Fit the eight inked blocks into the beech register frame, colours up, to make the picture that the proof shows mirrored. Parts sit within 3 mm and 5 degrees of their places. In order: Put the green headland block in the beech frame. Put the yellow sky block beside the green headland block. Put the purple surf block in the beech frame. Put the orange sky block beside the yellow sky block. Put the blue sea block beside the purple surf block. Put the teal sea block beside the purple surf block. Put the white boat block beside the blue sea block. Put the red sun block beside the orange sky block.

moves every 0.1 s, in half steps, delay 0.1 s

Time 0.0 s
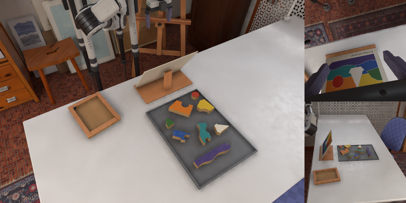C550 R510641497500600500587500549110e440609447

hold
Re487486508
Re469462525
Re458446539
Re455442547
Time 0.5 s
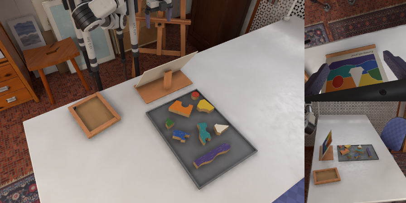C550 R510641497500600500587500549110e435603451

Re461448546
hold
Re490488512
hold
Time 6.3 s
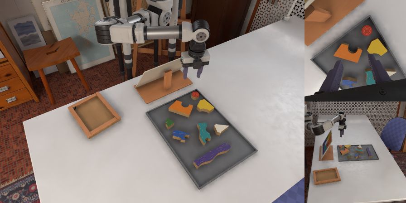C550 R543670421500600501600500510051e455620441

R442580424498514499500
R443580423498512499500
R444578425499512502500
R450568434499512502500
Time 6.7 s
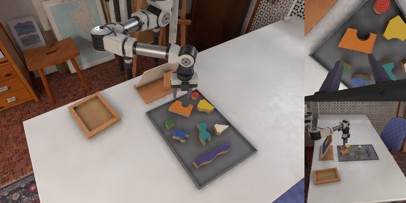C550 R531686406500600500600500501051e449629444

R456558443498512499500
R466544457498512499500
R474530467
R486516481499504502500
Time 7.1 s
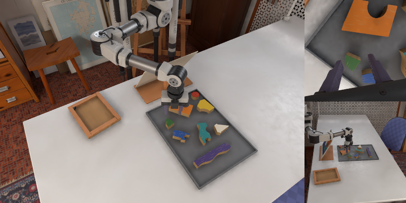C550 R523698395500600501600500492051e448634445

R495504492
hold
hold
hold
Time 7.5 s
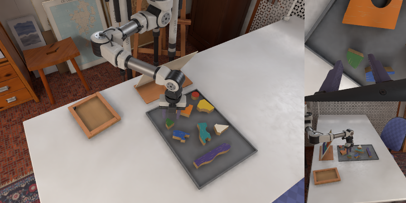C550 R522699394500600500600500491051e448634445

Re503466499
Re508432498
R500500500e513416499
Re520416499
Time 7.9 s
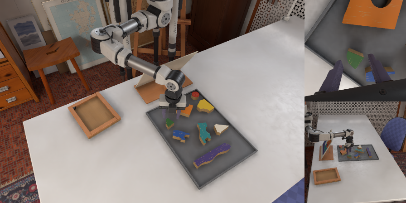C550 R522699394499600500600501491051e450623444

Re523418501
Re528420501
Re532424502
Re537426502
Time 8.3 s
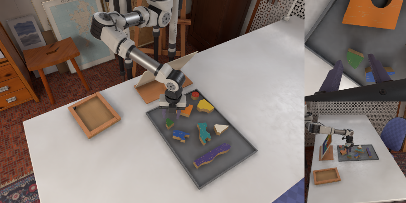C550 R522699394500600500600500492051e456607444

Re534436503
R498498499
hold
hold
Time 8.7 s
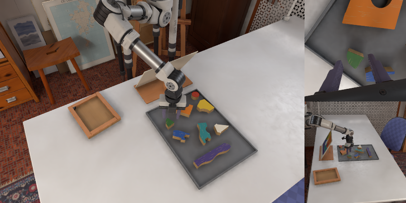C550 R522699394500600500600500491051e460599444

hold
R500502500
R499520494e495522492
R499536490e490544486
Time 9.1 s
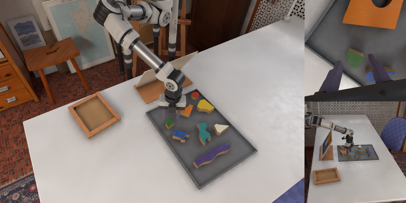C550 R521700393500600500600500492051e460601444

R501542491e483560486
R500534496e482554491
R500524500e486538496
R500514500
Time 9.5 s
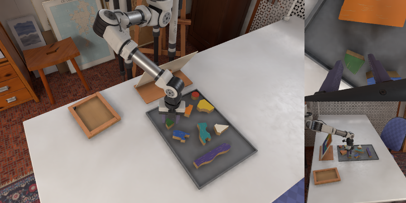C550 R521707392500600500600500491051e457611442

R500508500
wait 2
R500500500500500500460
R500500500500500500460
R500500500500502500460
